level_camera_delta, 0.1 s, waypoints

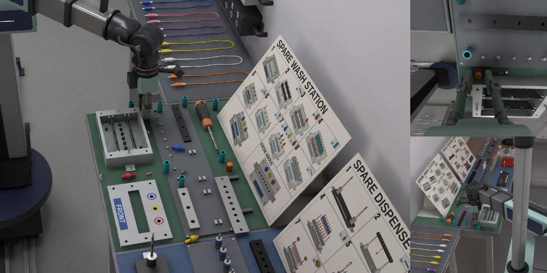R -72 1104 1340, 0 100 0, 34 0 -94, 26. Base. Camera 1137, 6 66 75, 100 -9 0

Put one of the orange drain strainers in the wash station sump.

R500499500500501500484 B501500500
